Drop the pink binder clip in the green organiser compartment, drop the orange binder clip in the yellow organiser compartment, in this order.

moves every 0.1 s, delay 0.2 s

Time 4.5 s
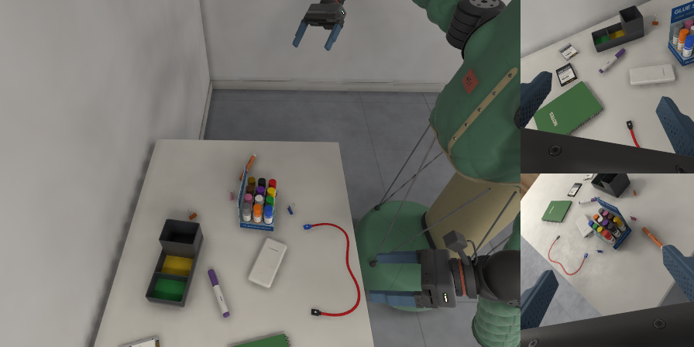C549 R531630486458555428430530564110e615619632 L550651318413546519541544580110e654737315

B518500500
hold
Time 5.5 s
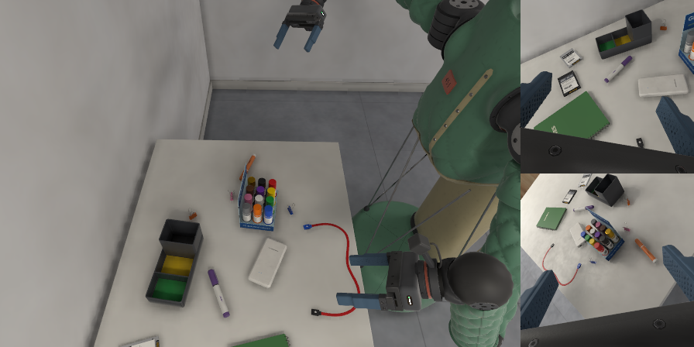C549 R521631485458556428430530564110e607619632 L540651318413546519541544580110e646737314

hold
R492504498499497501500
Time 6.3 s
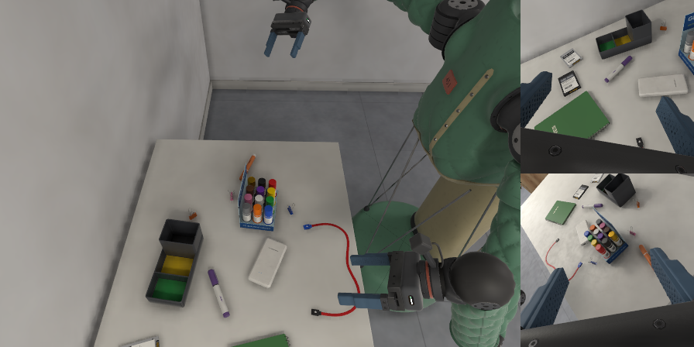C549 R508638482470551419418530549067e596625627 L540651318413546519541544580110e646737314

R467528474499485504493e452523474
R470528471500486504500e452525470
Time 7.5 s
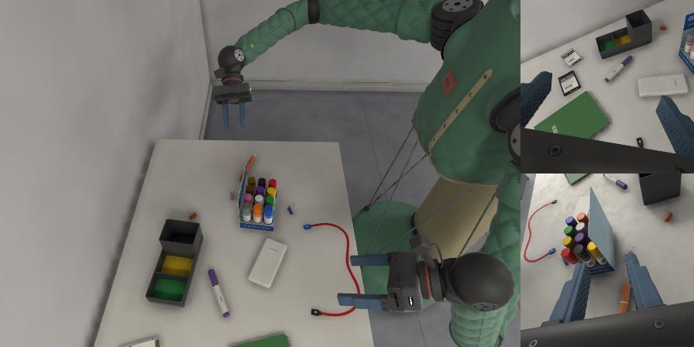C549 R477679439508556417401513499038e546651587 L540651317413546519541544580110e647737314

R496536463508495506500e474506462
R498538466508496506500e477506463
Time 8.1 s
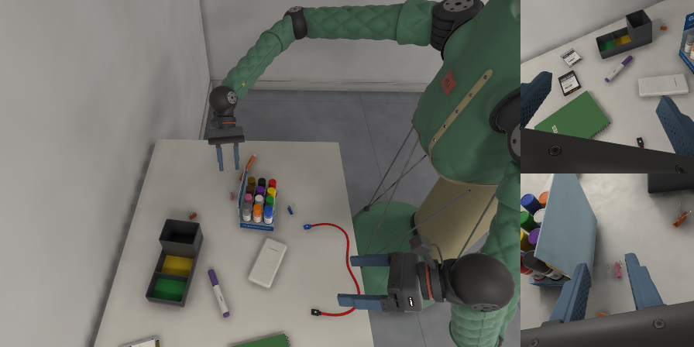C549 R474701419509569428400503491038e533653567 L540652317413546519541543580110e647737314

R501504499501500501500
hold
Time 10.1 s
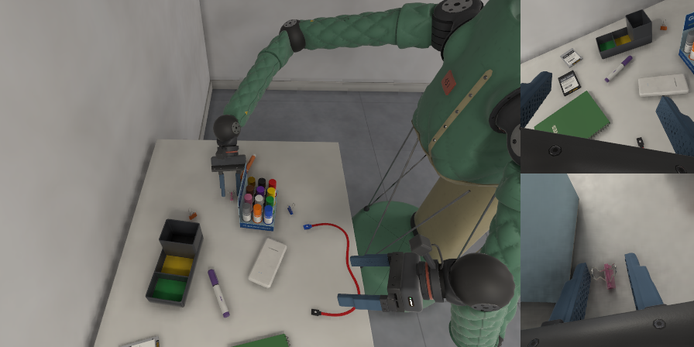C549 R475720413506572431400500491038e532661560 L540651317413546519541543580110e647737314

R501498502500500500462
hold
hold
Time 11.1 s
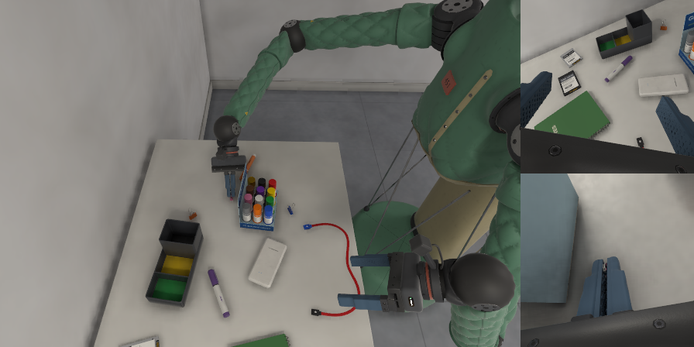C549 R475720413506572431400500491003e532661561 L540651317413546519541543580110e647737314

R485464503500501500500
R480456498500502500500e489479491
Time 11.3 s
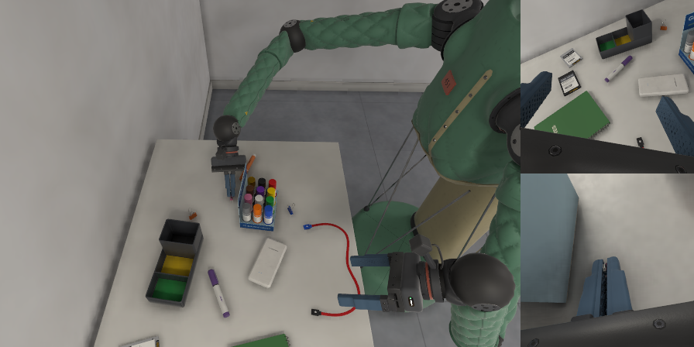C549 R474717414506572431400500492003e531659561 L540652317413546519541543580110e647737314

R475452490501503501500
R473454481502505501500
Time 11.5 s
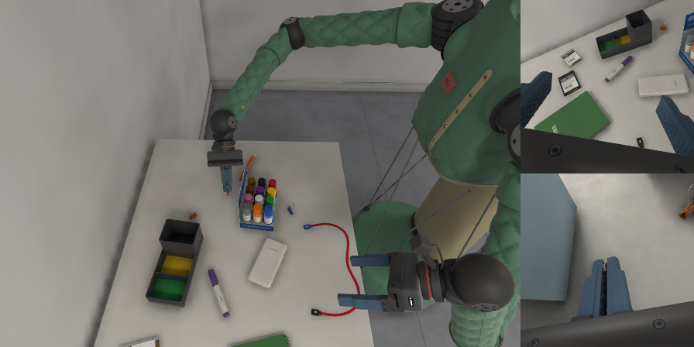C549 R470710414505572431400500493003e530654560 L540651317413546519541543580110e647737314

R473461471503506501500
R474466465504507501500
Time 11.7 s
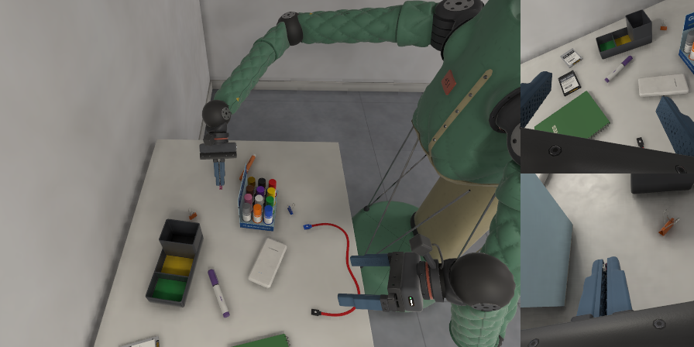C549 R463698410502573432400500496003e526648556 L541651317413546519541543580110e647737315

R476472459504508501500
R478477457503509502500
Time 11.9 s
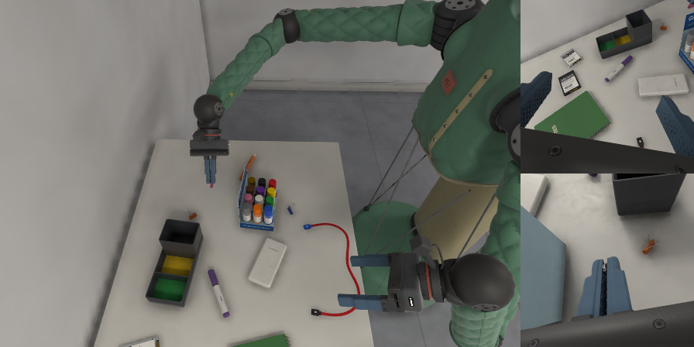C549 R459693404500574433400499499003e522643547 L540652317413546519541543580110e647737314

R480482452503509502500
R481487450504509502500
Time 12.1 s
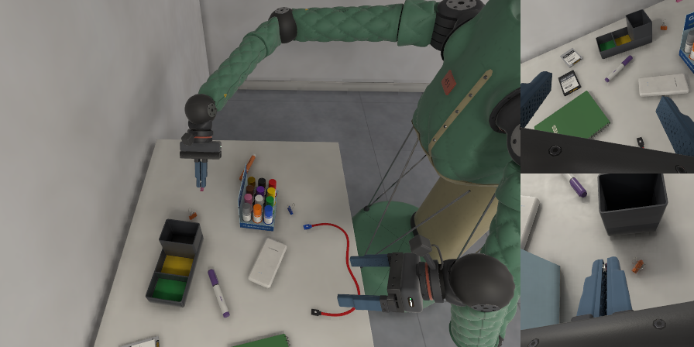C549 R452686393495577436400499507003e518639538 L540652317413546519541543580110e647737314

R484494449504509501500e487484439
R486497448504509502500e490486437
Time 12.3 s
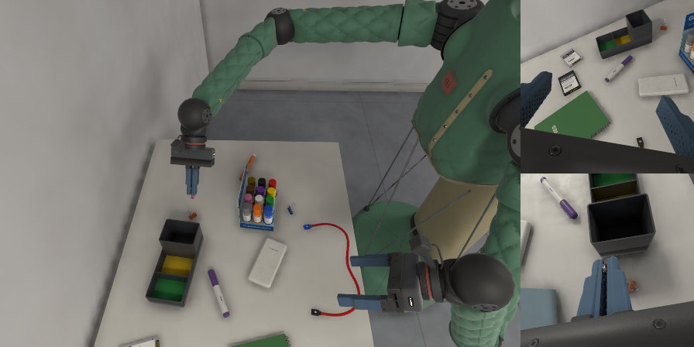C549 R449684385491578438401498511003e515635527 L540651317413546519541543580110e647737314

R488502447504509502500
R489507447504508502500
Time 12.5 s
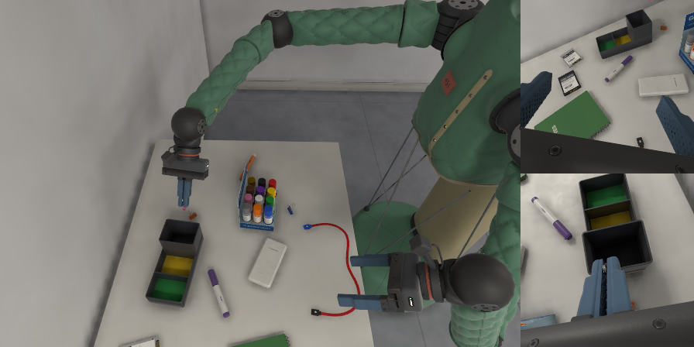C549 R446684374487580441402497518003e513631515 L540652317413546519541543580110e647737314

R490514450503508502500
R492519452503508502500
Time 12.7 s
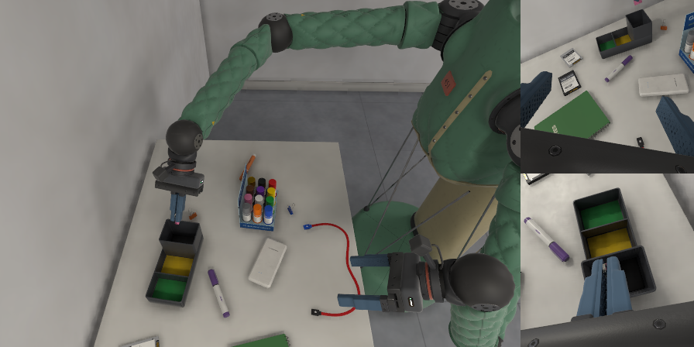C549 R443685362483581444403495523003e512630502 L540652317413546519541543580110e646737314

R494527457503507501500
R495532462502506501500
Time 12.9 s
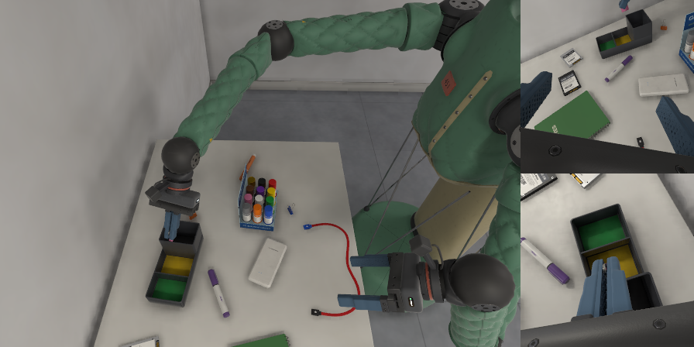C549 R441688352479582447404494528003e512630489 L540652317413546519541543580110e646737314

R495532476502504501500
R498527486501503501500
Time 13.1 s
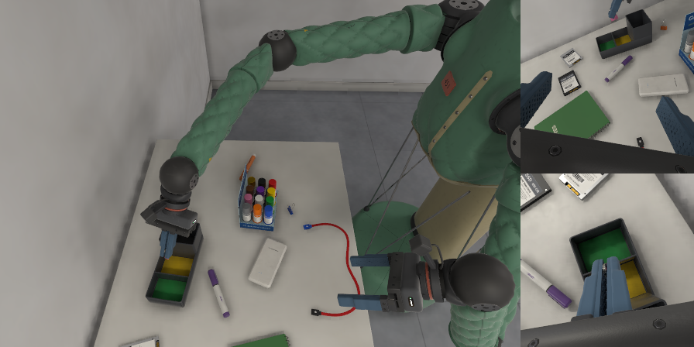C549 R439694343477584450406493533003e514633478 L540652317413546519541543580110e646737314

R499514496
R501505500
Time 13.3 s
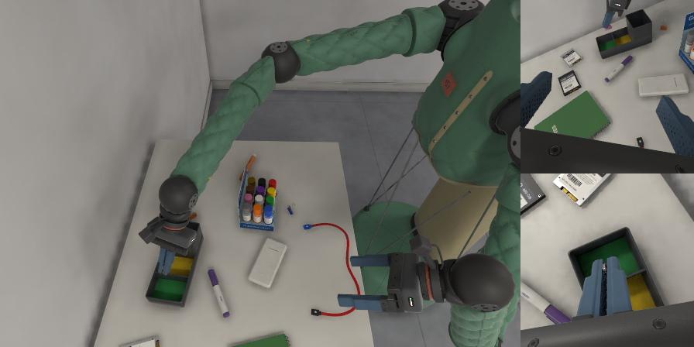C549 R438701338475584452407492535003e516636472 L540652317413546519541543580110e646737314

hold
hold
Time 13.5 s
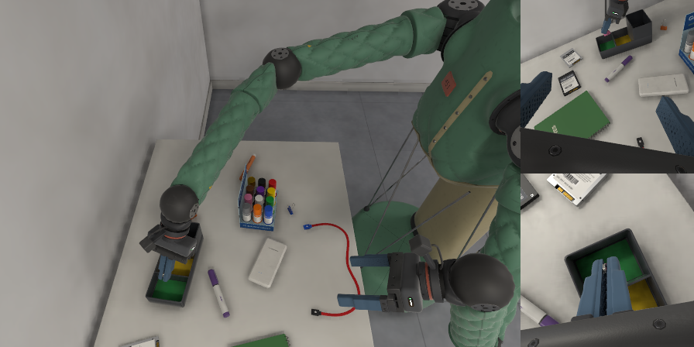C549 R438703337474584452407492536003e516637472 L540651317413546519541543580110e646737314

hold
hold
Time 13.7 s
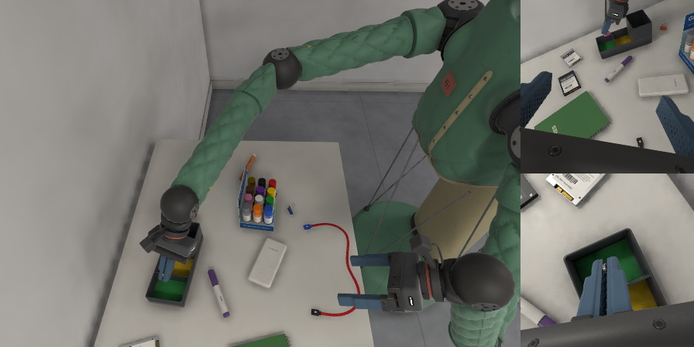C549 R438703337474584452407492536003e516637472 L541651317413546519541544580110e646737314

R500508499
R499519497
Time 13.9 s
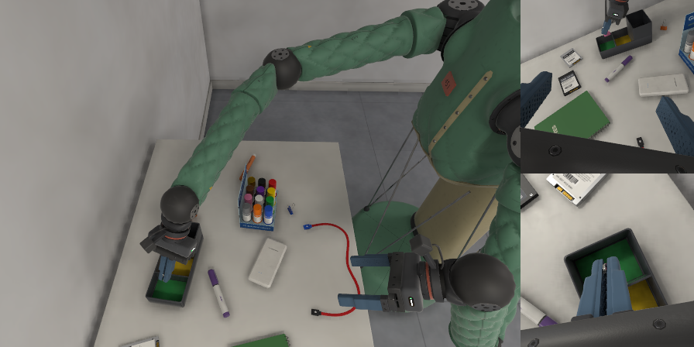C549 R438704337474584452407492536003e516637472 L541652317413546519541543580110e646737314

R499527495
R498526495500500501500
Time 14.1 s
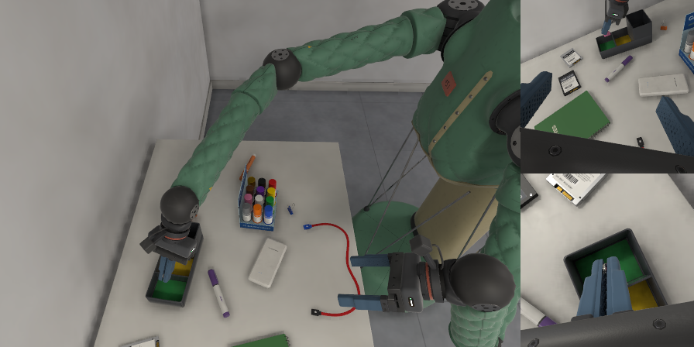C549 R438708336474584452407492536003e517640469 L541651317413546519541544580110e646737314

R499522496
R500515497500500500517
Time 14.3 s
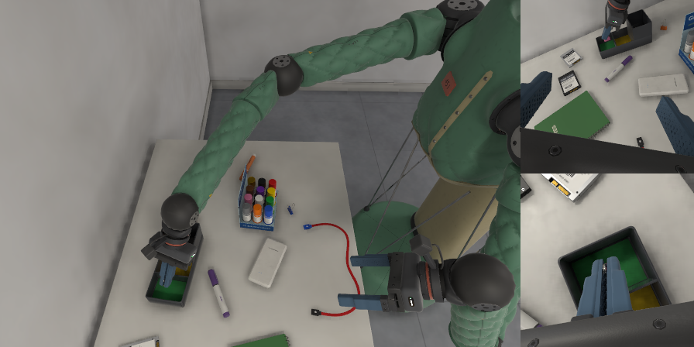C549 R437714335474584452407492536003e518643466 L540652317413546519541543580110e646737314

R501507500
R501501501
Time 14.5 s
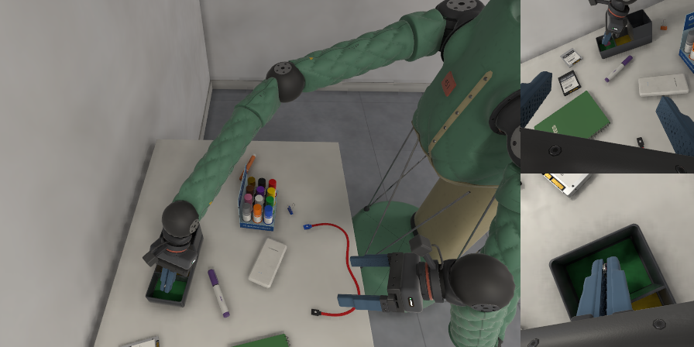C549 R437718334474584452407492535003e520646464 L540652317413546519541543580110e646737314

hold
hold
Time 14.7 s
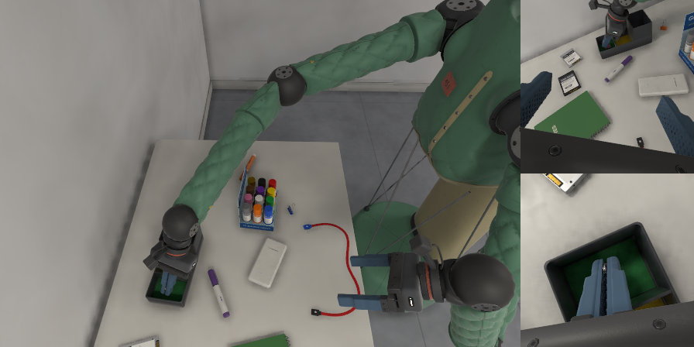C549 R437719334474584452407492535020e520646464 L540652317413546519541543580110e646737314

hold
hold
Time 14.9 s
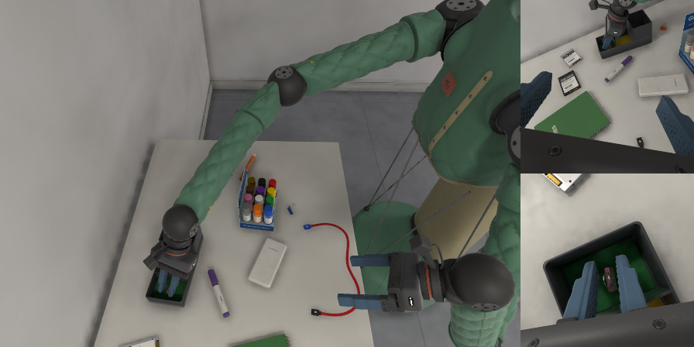C549 R437719334474584452407492536020e520646464 L540651317413546519541544580110e646737314

hold
R502497501
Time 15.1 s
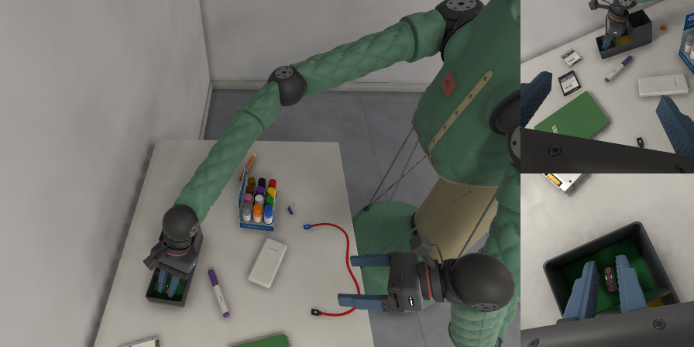C549 R437719334474584452407492536020e520646464 L540652317413546519541543580110e646737314

hold
hold
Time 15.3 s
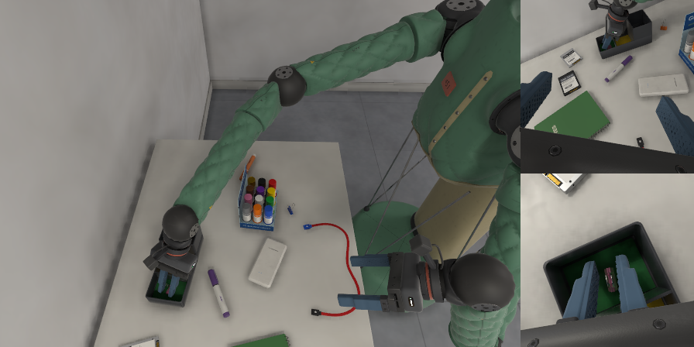C549 R437719333474584452407492536020e520646464 L540652317413546519541543580110e646737314

hold
R503487504
R504475506
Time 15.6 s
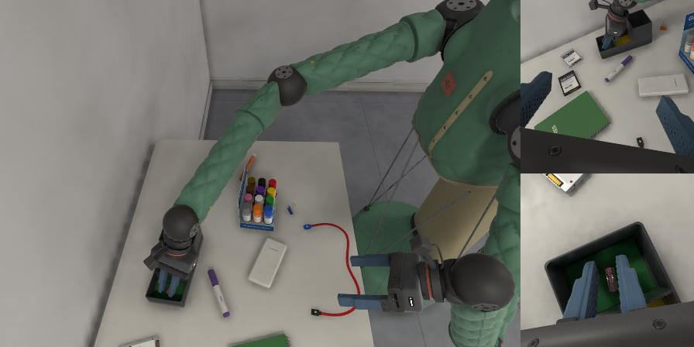C549 R437719333474584452407492536020e520646464 L540652317413546519541543580110e646737314

R504460510500501501500
R507454513500503500505
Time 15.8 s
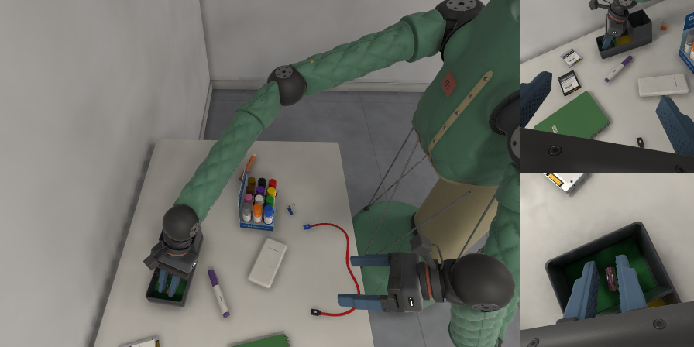C549 R437716334474584452407492536020e518643467 L540652317413546519541543580110e646737314

R507451522500506499500
R508456530500508498522
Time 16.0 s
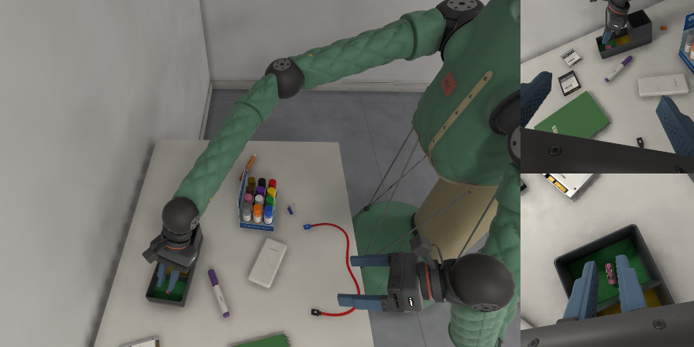C549 R438705337473584453408491538020e516637472 L540651317413546519541543580110e646737314

R508464541499510498500
R509473547499511498500
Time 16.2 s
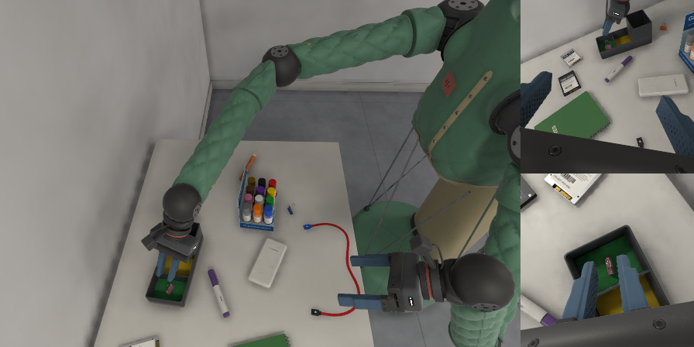C549 R439698341471584454409492541036e514631480 L540652317413546519541543580110e646737314

R509483552499512498500e496484546
R510489554499513498500
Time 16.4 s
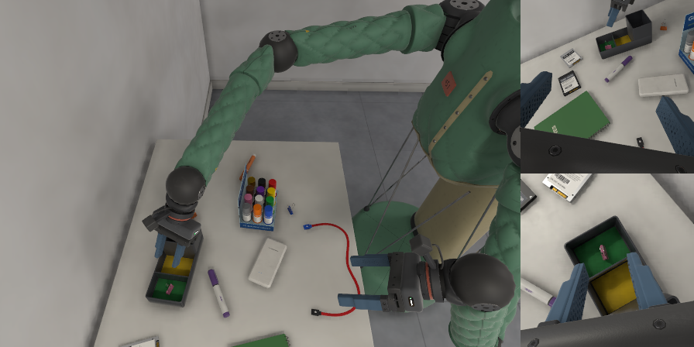C549 R441690352468584456414494550042e512626491 L540651317413546519541543580110e646737314

R510498555499514498500
R509503555499514498500
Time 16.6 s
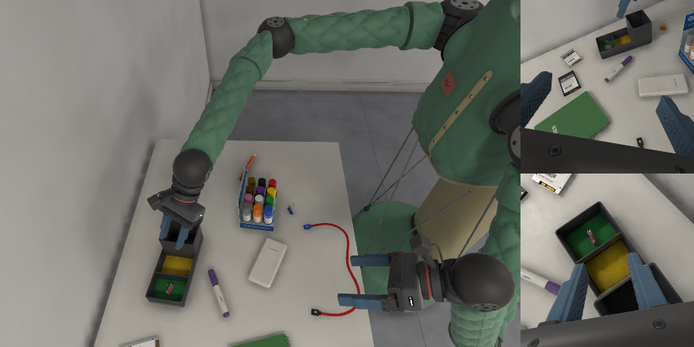C549 R443688361466584458417494556042e511622502 L540651317413546519541544580110e646737314

R508511555500513497500
R507517553500512497500
